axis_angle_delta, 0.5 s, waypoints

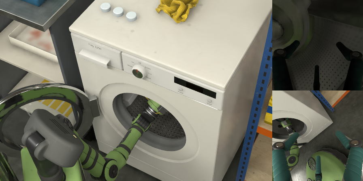R 447 -74 513, 37 68 -64, 66 -68 -33, 102. L 569 454 524, 80 28 54, -51 -17 84, 102. Camera 196 -676 1940, 11 62 -77, 97 -25 -7

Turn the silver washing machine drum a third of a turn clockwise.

right position: 0.0 0.0 0.0
left position: -2.2 5.2 6.9; rotation: -0.05 -1.00 0.03 28.3
